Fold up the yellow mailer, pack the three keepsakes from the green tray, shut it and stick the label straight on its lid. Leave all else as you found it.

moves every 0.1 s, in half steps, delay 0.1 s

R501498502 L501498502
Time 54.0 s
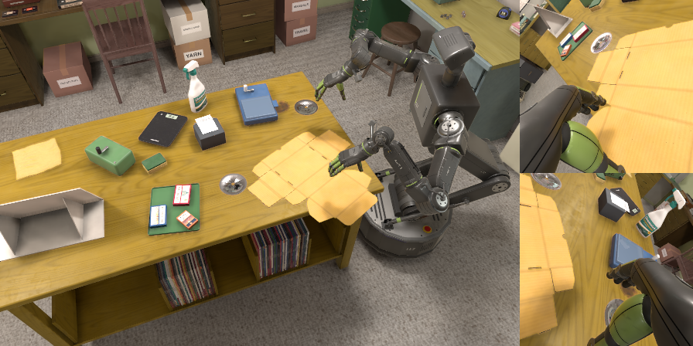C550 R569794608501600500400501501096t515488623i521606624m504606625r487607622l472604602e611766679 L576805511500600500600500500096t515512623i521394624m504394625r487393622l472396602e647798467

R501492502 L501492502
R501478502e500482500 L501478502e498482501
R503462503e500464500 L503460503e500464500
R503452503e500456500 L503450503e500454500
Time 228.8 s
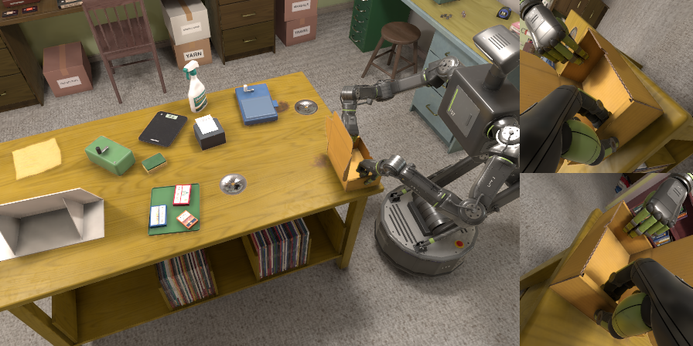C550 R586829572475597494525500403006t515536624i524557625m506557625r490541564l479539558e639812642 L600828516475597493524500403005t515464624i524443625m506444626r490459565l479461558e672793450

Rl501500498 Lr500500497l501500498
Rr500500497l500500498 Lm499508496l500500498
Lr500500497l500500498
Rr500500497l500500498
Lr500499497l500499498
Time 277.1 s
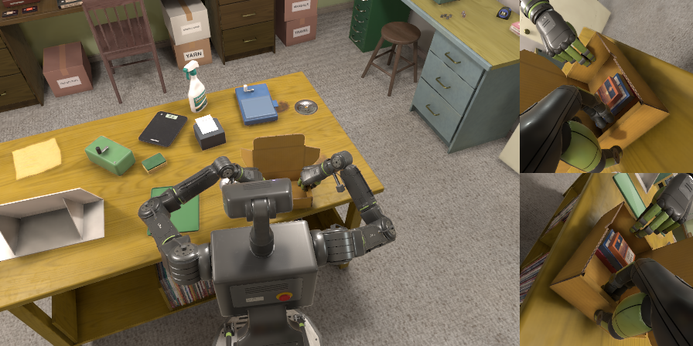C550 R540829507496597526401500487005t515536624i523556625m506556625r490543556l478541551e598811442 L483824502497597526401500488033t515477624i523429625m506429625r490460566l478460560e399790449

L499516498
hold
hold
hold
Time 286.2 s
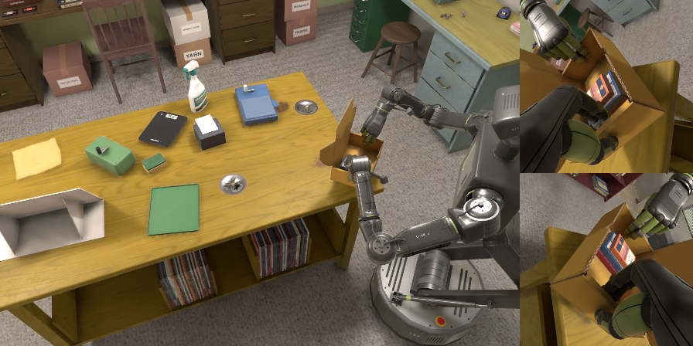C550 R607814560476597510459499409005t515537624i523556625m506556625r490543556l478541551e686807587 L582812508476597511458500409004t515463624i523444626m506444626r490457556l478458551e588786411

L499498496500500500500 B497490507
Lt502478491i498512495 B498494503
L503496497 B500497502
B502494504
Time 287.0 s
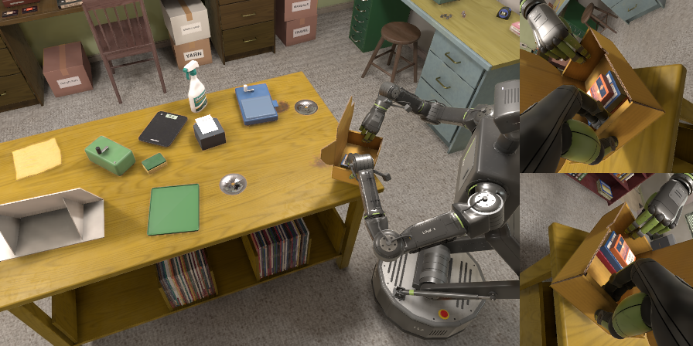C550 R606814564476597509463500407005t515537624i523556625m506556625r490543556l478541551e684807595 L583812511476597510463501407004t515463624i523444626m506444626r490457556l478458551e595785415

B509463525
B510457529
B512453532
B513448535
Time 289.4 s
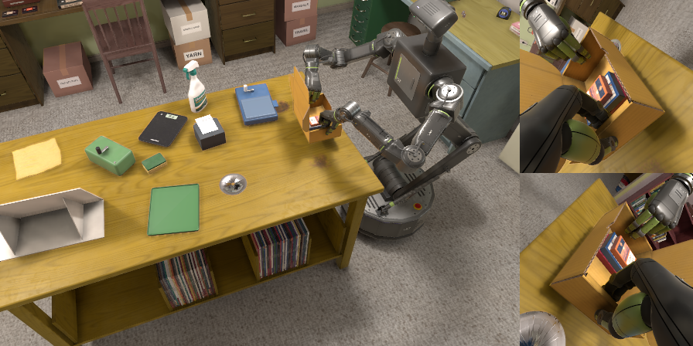C550 R549814630475597492529499404005t515537624i523556625m506556625r490543556l478541551e591807702 L564812575475597493528500404004t515463624i523444626m506444626r490457556l478458551e634785506

B504484511
B502491506
hold
hold
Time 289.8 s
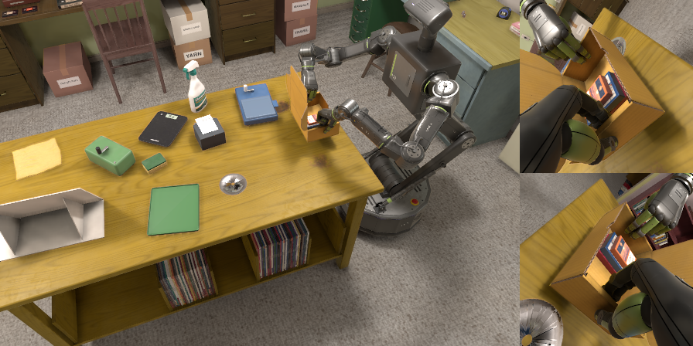C550 R546814632476597491532499405005t515537624i523556625m506556625r490543556l478541551e584807706 L562812577475597492531500405004t515463624i523444626m506444626r490457556l478458551e634785511

R510504472 L510504472
R513514451 L513514451
R517522443 L514524443
R516528449 L515530447
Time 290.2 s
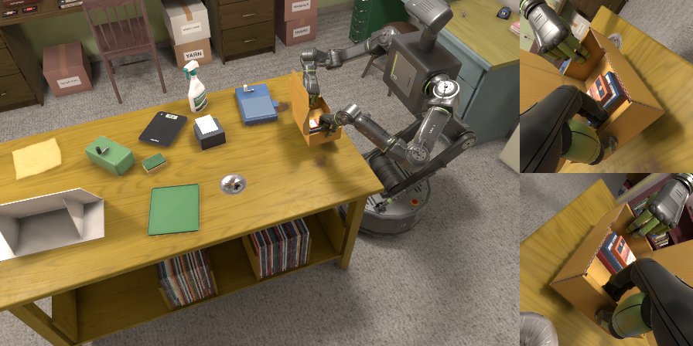C550 R548816625476597491532500405005t515537624i523556625m506556625r490543556l478541551e584808703 L564815570475597492531500405004t515463624i523444626m506444626r490457556l478458551e638786508

R513540460 L513540460
R509548474 L509548474
R505544488 L505542488
R502530499 L503528497
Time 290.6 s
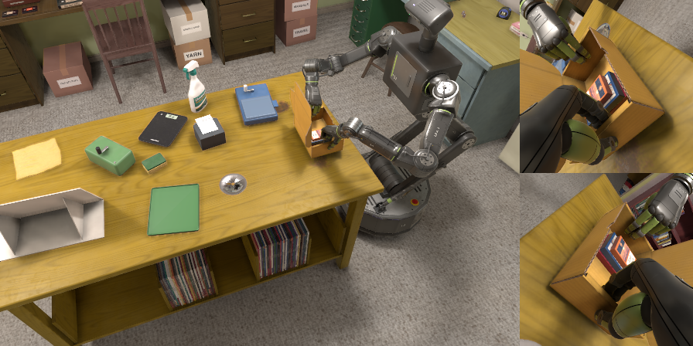C550 R550827617476597492532500405005t515536624i523556625m506556625r490543556l478541551e586814698 L566825562475597493531501405004t515463624i523444626m506444626r490457556l478458551e646790505

R501514502 L501514502
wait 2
R501500502
hold
L501498502
R500502503 L501498504
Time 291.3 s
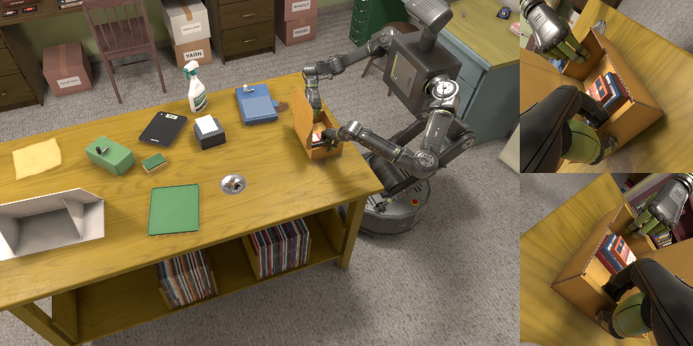C550 R550829617475597491532500405005t514536624i523556625m506556625r490543556l478541551e587814698 L566827562475597492531500405004t515463624i523444626m506444626r490457556l478458551e646791505

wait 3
Rt500510497i499494498m500495498 L501500502t501489496i499506498m500505497
Rt499500500i500499500m500499500 Lt500499500i500500501m500501500
Rt500498500i500502500m500502500 Lt500502500i500498500m500498500
Rt500496500i500504500m500504500 Lt500504500i500496500m500496500
Rt500490500i500511500m500512500r500499502l500500502 Lt500509499i500490499m500489499r500501502l500501501
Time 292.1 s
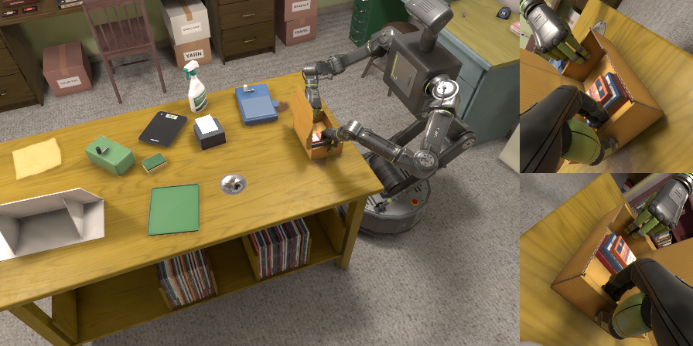C550 R550829617475596491532500405008t514534624i523557625m506557625r490543556l478541551e587814698 L566827562475597492531500405008t514466625i523443626m506443626r490457556l478458551e646791506

Rt501487500i500515500m500515500r500496504l500499504 Lt501523499i500476499m500477500r500500504l501503503
Rt501491500i500511500m500510500r500499505l500499503 Lt501530500i500472500m500472500r500501504l501502505
Ri501505500r500499503l501497504 Lt500523500i500477500m500477500r500503504
Rr500501504l501499503 Lt500512500i501488500r500503504l500500503
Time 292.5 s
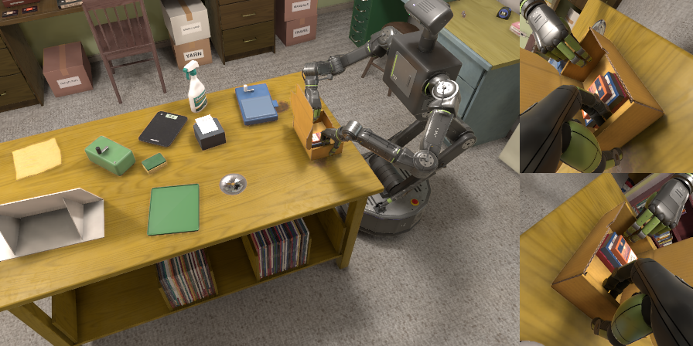C550 R550830617475597491532500405033t515523624i523571625m506571625r490540560l478540555e587815698 L566828562475597492531500405049t515485624i523421626m506421626r490457559l479461554e646791506

Rm501500500l501499504 Lr500501504
Rr500501503l501500502 Lm501499500r500500504l500500502
Rr500500502l500500502 Lr500500502
Rl500500501 L501488502r500500502l500500502
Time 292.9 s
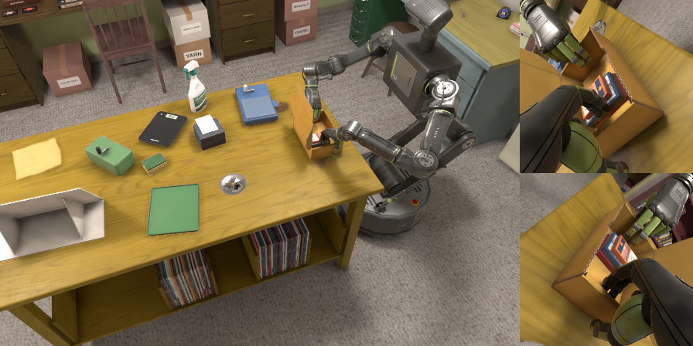C550 R550830617475597491532500405034t515522624i524571625m506571625r490541564l479539559e587815698 L566828562475597492531500405073t515497624i524409626m506409625r490460564l479461557e646791506

Rr500499501 L501472502
R503478500r500499501 L503458500503496497500
R503440500 L504454499508490493500
R502428499499508498500 L506456498513482491500
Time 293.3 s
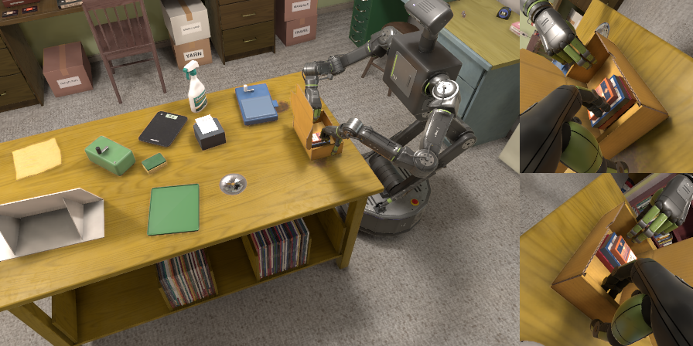C550 R550828617476597491532500405034t515522624i524571625m507571625r490541565l478539560e587814698 L566823562476597493532501405073t515497624i524409626m507409625r490460566l478461559e646789505

R503450495499522496500 L507466496518476487500
R503472492499532493500 L509472495519472486500
R505482488499534490500 L509474492519472486500
R507484483499534490500 L508476491519474486500
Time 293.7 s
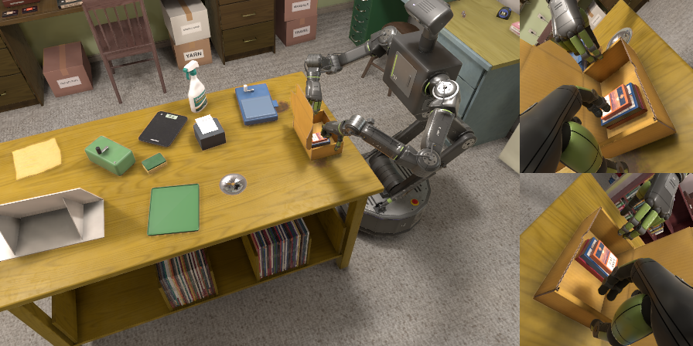C550 R550817616478597495515498401034t515522624i524571625m507571625r490540566l478539560e583811695 L568815562486599503550510414073t515497624i524409626m507409625r490460566l478461559e648787503

R507486481499534493500 L508476488519474486500e519490489
R505490482499534493500 L510478484519472486500e522486486
R507492481499534493500 L510478481521472487500
R509496479499534493500 L510482481521472487500
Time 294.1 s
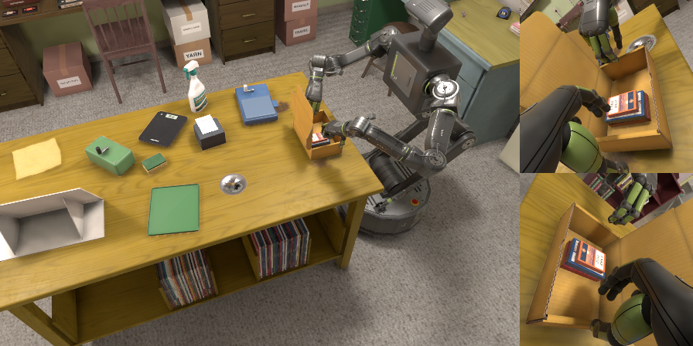C550 R551815612483599499492498400034t515522624i524571625m507571625r490540566l478539560e582811692 L570810560494599514566515426073t515497624i524409626m507409625r490460566l478461559e651785501

R509498479499532493500 L509484479519474486500
R507502481499534493500 L510486478521474484500
R505504482499534493500e505512466 L509486476519472486500
R505508482499534493500 L509488476519472486500
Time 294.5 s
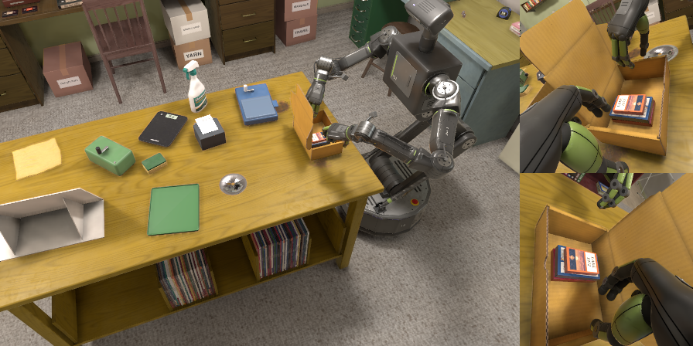C550 R553815607489599503463499407034t515522624i524571625m507571625r490540566l478539560e582813684 L572807555500595531583517447073t515497624i524409626m507409625r490460566l478461559e659784498

R505512485499534493500 L509490476519474486500
R504514489499532493500 L507492475519474486500
R503516492498532491500 L509490474519472486500
R502532496499526493500 L509492476519472486500
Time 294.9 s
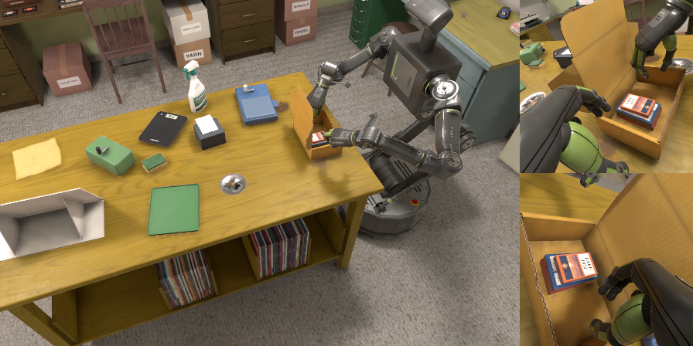C550 R554817604495600504444501417034t515522624i524571625m507571625r490540566l478539560e583815680 L574805550502590544592515465073t515497624i524409626m507409625r490460566l478461559e664783497

R499558498 L507494475519474486500
R496572501 L507494475519474486500
R494570502 L509496474519472486500
R498560501 L509496476518474487500
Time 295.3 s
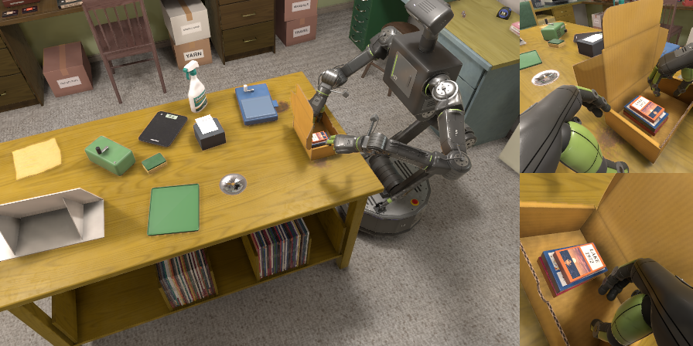C550 R554829603499600505435503424034t515522624i524571625m507571625r490540566l478539560e588820680 L575803545501582557599508487073t515497624i524409626m507409625r490460566l478461559e671782496

R501548502 L509496479516478488500
R500532503 L505496485512486492500
R501522504 L503498495505494496500
R500522506 L498500501
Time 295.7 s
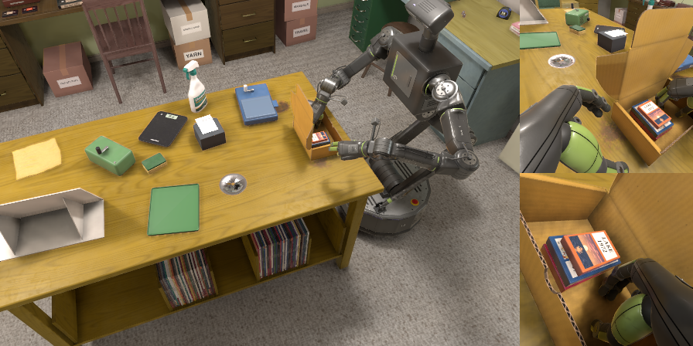C550 R554838602498600503435501424034t515522624i524570625m507571625r490540566l478539560e592823683 L577803540497574567600501504073t515497624i524409626m507409625r490460566l478461559e676780495

Rt501505500i500499501m500498500r500500499l501500499
Rt501510499i499497500m499496499r500500497l501500497
hold
Rr500500497l501500497
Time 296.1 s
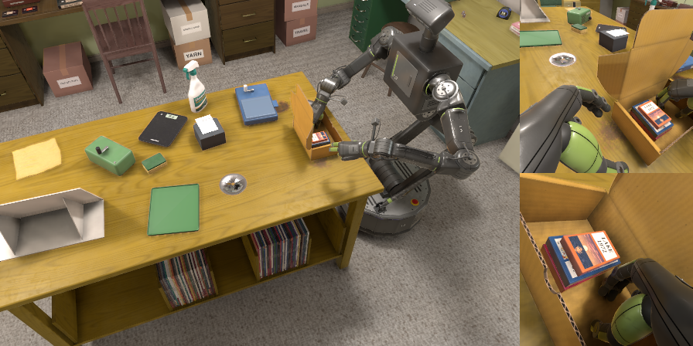C550 R554838602498600503435501424033t515522624i524569625m506569625r490540564l479539558e592823683 L577803540497574567600500504073t515497624i524409626m507409625r490460566l478461559e676780495

R500524506t501507499i500498500m500501500r500500497l501500497
Rt501503500i500499500
Rt501500500i500500501m501502501r500501498l500501499 L494500502
Rt500499501i500501501r500501500
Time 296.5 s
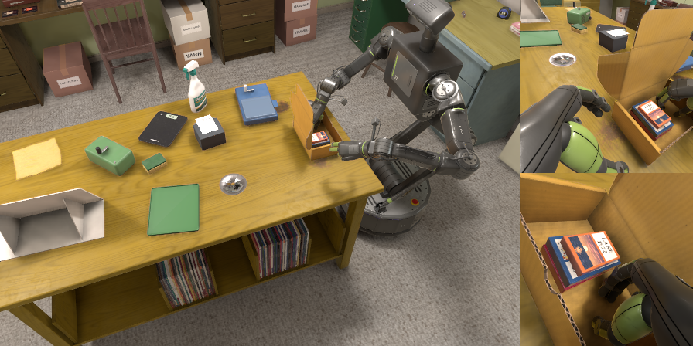C550 R553838602498600503435501424027t515527624i523569625m506568624r490540561l479539555e592823683 L577803540497574567600500504073t515497624i524409626m507409625r490460566l478461559e676780495

Rt500498501m500501501r500501501l500501501
Rm500501500r500500502l500500502
Rt500498500i500502500r500500503l500500502
Rt500497500l500500502 L493500501500498500500
L456506496508494501500
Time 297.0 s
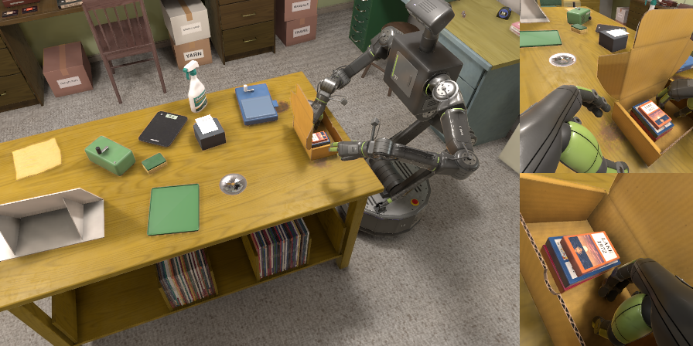C550 R553838602498600503435501424028t515527624i523568625m506570625r490541562l479540556e592823683 L577803540497574567600500504073t515497624i524409626m507409625r490460566l478461559e675780495

Rr500500501 L416514489518490500500
Rl500499501 L393518484524490500500
R501522507t500498501 L391518484524488503500e416538531
Rt500499501i500501501 L395518486521488503500e418528534
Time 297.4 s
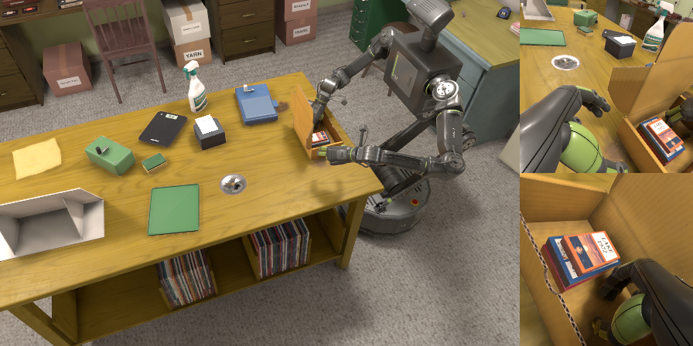C550 R553838602498600503435501424028t515526623i523569624m506570625r491541564l479539558e592823683 L559805537492564576599500511073t515497624i524409626m507409625r490460566l478461559e659789500

R501522507504502499500t500500501m500499500r499500499l500500499 L402514488517492501500
L410510488514496501500
Rt500499500m500500501 L414506493510500502500
Rm500501500 L419506502507502502500
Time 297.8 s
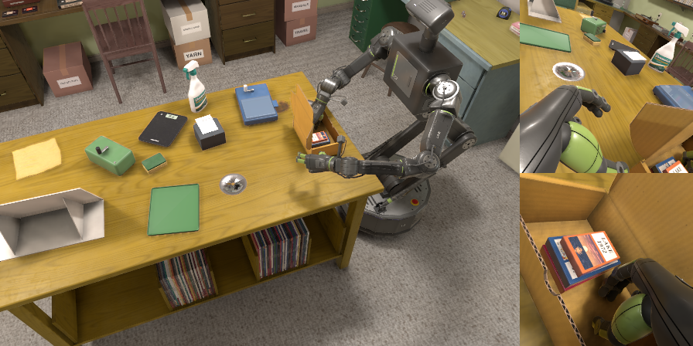C550 R553838602498600503434501425028t515526624i524568625m506569625r490541563l478539557e592823683 L540808534488554583599499515073t515497624i524409626m507409625r490460566l478461559e644792507

Rt500498501i500502501 L424504516506502500500
Rr500500501 L442504540506502500500
Rl501500501 L465504557507504502500
L497504542506504500500
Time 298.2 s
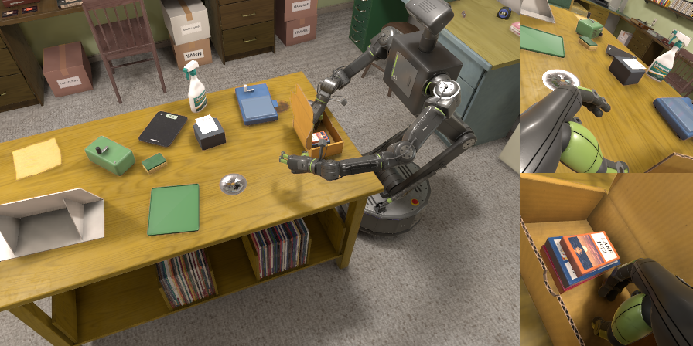C550 R553838602498600503434501425028t515526624i524568625m506570625r490541563l478539557e592823682 L524809540490548587599500512073t515497624i524409626m507409625r490460566l478461559e625790521

L523502517506504500500
Rt500497500r500500501 L540502500503506500500
L544500499497508500500e537508470
L544498504494510500500e535502470
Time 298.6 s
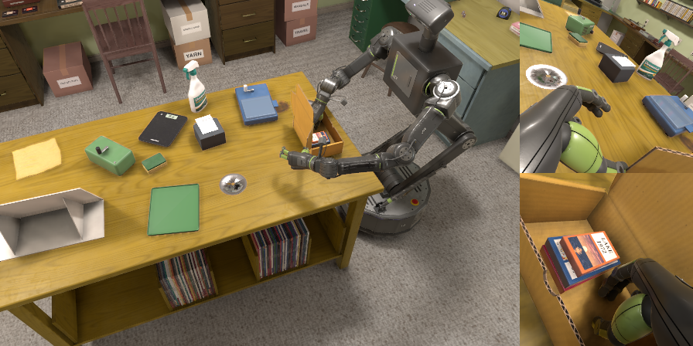C550 R553838602498600503434501425028t515526624i524568625m506570625r490541564l479539558e592823682 L528809544493545589600500508073t515497624i524409626m507409625r490460566l478461559e629793518

L540498510494512500500
L526498509497508500500
Rt500499501
hold
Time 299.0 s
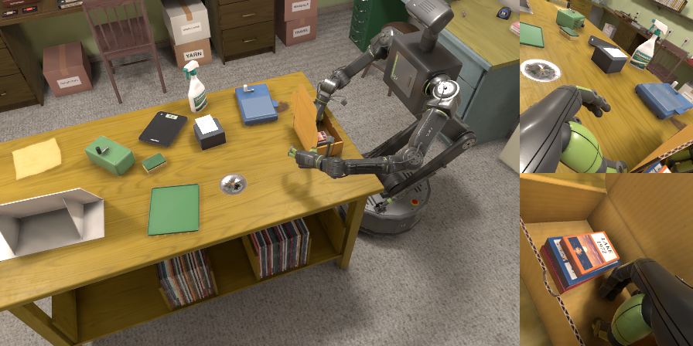C550 R553838602498600503434501425029t515525623i523567624m506570625r490541565l479539558e592823683 L536809544499549587600500501072t515496624i524409626m507409625r490460566l478461559e635794514

Rr500500499
Lt501502500
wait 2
L501498502
Rr500500501
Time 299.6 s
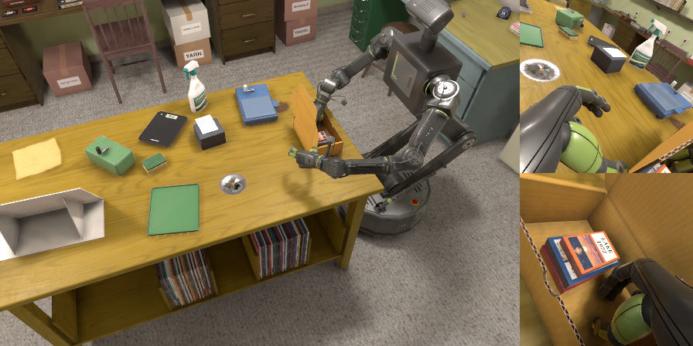C550 R553838602498600503434501425029t515526624i524568625m506570625r490541564l479539558e592823683 L537809545499548587600500501072t515497624i524409626m507409625r490460566l478461559e635794514

Rt500498501
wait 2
L511498506497506500500t500496500i500504500m500505500
L523498512493512501500t500495500
L537500518494518500500t500495500i500504500m500505500
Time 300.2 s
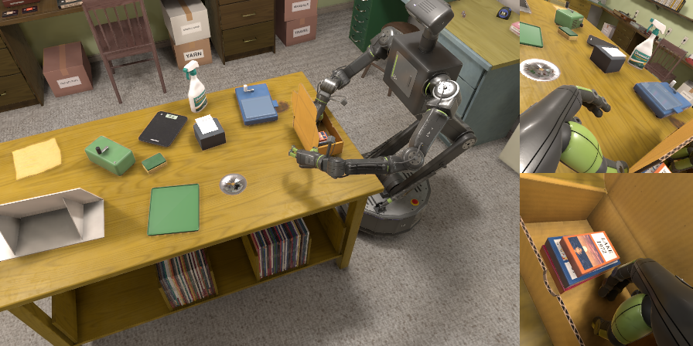C550 R553838602498600503434501425028t515526624i524568625m506570625r490541565l479539558e592823682 L538809545500549587600500499071t515496624i524410626m507410625r490460566l478461559e635794513

L547502523497522500500t500496500i500504500m500505500
L546504526500520500500t500496500i500504500m500505500
L541502528500512500500t500497500i500504500m500505500
L533498532499496498500t500497500i500504500m500505500
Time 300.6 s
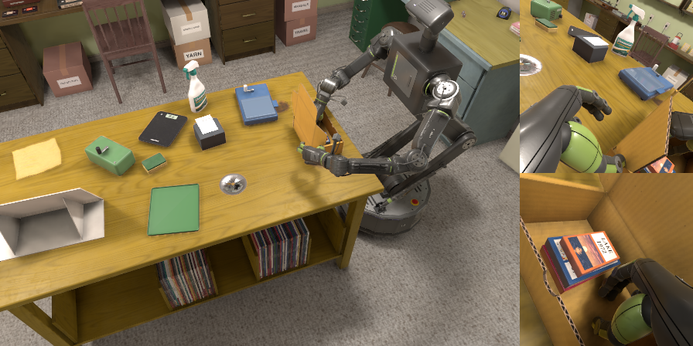C550 R553838602498600503434501425028t515526624i524568625m506570625r490541565l479539558e592823682 L547810549512552585599500485056t515487624i524416626m507417625r490460566l478461559e639795511

L526492533500480500500t500497500i500505500m500505500
L513484536502472499500t501497500i500505500m500505500e550494472
L503476540502470499500t502497500i500505500m500505500
L493472538501476502500t503497501i500505500m500505500
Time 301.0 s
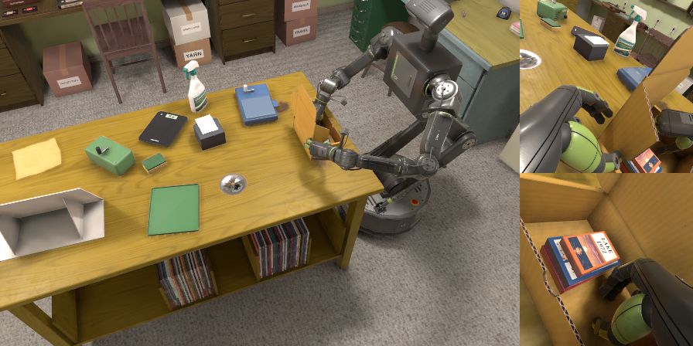C550 R553838602498600503434501425028t515526624i523568625m506570625r490541565l479539558e592823682 L552809556503552585600499496045t512482624i524421626m507423625r490460566l478461559e649796507

L488472532501482502500t504501501i500501500m500501500
L484474527501486502500t505489498i500504499m500504498r500500499l501500499
L486480523501488502500t506477495i500509498m500508497r500500497l501500497
L487484519501488502500t508469491i499513497m500512496
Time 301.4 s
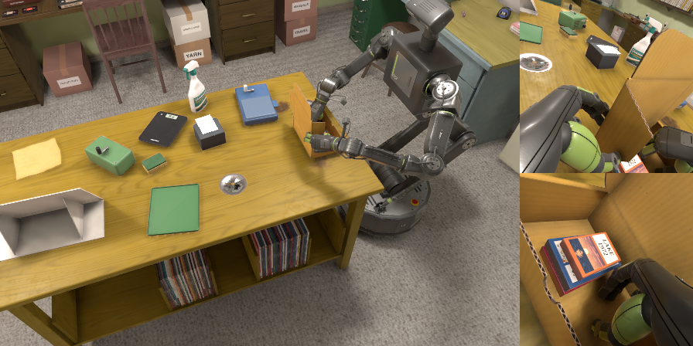C550 R553837603498600504434501425030t514523624i522565624m506570625r490541565l479539558e592823683 L550805562489552585599500513042t510482624i523424625m506426625r490460566l479461559e651793504

L488486516501488502500t507471492r500500497
L488488513500490500500t507469492i499514498m500513497r500500497l501499498
L489488512501492502500l501499498
L491488511501492502500t506469491r500500497l500499498
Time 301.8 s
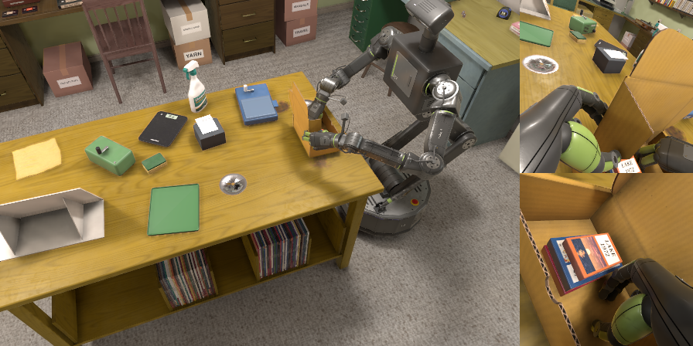C550 R552837603498600503434501425030t514522624i522564623m506570625r490541565l479539558e592823683 L547804564482552583598499522039t511482624i523426625m506428624r490460562l479460555e651792504

R510530502 L492490509501492502500
L492488509501494502500t506470491i500511498r500500497l500500498
L492488509501494502500
L494486508501496502500r500499498l500499498
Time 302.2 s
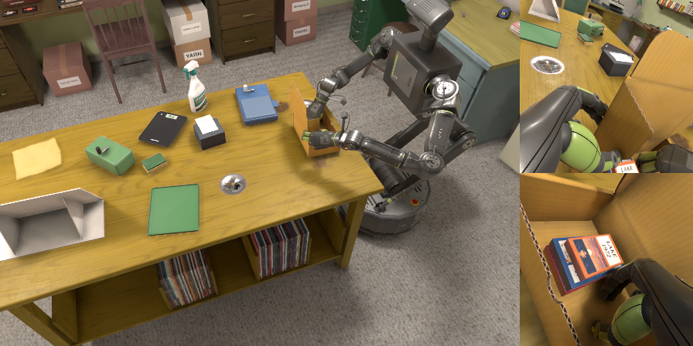C550 R553837603498600503434501425031t513522624i522564623m506570625r490541565l479539558e592823683 L546804564477552582596499528039t511481624i523427625m506428624r490460559l479460554e651791504

L495488507501498502500
hold
Lr499499499l500499499
hold
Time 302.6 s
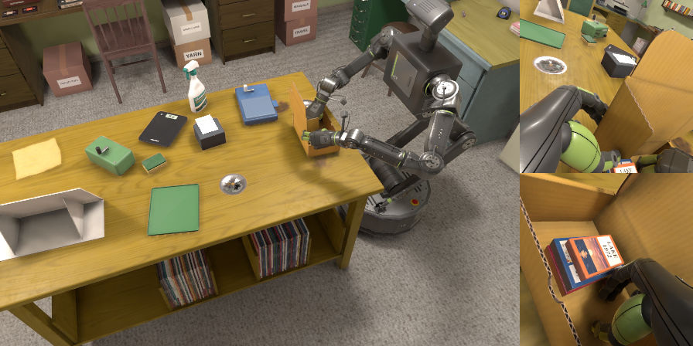C550 R553837603498600503434501425031t513522624i522564623m506570625r490541565l479539558e592823683 L546804565474552582595499530039t511481624i523427625m506428624r490458556l478458551e651791504

hold
Lr500499499
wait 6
L497494503
L500500497
L500504494
L500506494
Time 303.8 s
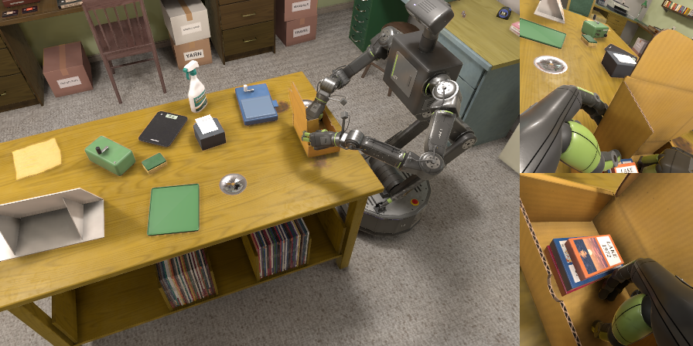C550 R553837603498600504434501425031t513522624i522564624m506570625r490541565l479539558e592823683 L546805564474552582595499530039t511481624i523427625m506427624r490458556l478458551e651792504

L502504496
L502500499
Lt504470491r500499500
L499498498
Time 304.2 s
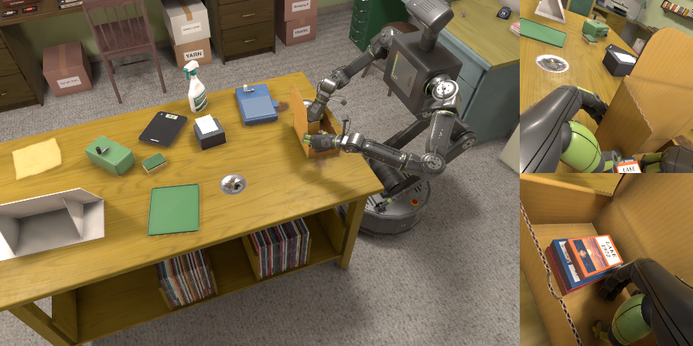C550 R553838603498600504434502425031t512523624i523566624m506570625r490541565l479539558e592823682 L547807563474551582595500530039t512481624i523427625m507427625r490458556l478458551e653793503

hold
hold
L496502501499514498500t503477494i499508498m499509498
L491504505499528498500t501492499i500503500m500503500
